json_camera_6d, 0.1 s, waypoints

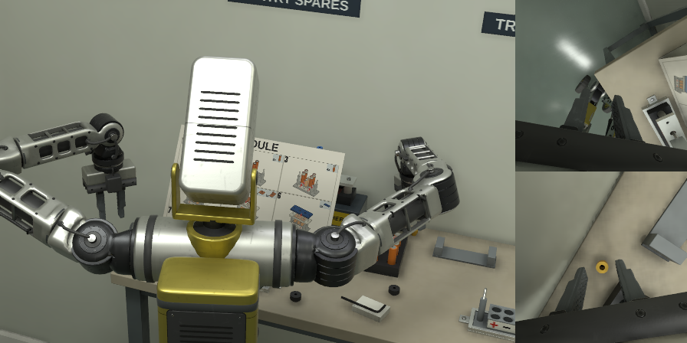R 403 125 2032, 13 84 52, 43 42 -80, 41. L -332 96 1812, -3 89 46, 90 -17 39, 32. Base. Camera 1078, 3 -89 -46
{"right": {"position": [0.403, 0.125, 2.032], "rotation": [0.894, -0.329, 0.303, 0.427, 0.425, -0.798], "gripper": 0.041}, "left": {"position": [-0.332, 0.096, 1.812], "rotation": [-0.425, -0.424, 0.799, 0.905, -0.174, 0.389], "gripper": 0.032}, "base": [0.000, 0.000, 0.000]}

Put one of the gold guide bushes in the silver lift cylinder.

{"right": {"position": [0.403, 0.144, 2.042], "rotation": [0.894, -0.329, 0.303, 0.427, 0.425, -0.798], "gripper": 0.041}, "left": {"position": [-0.333, 0.095, 1.812], "rotation": [-0.423, -0.428, 0.798, 0.906, -0.177, 0.386], "gripper": 0.032}, "base": [0.000, 0.000, 0.000]}
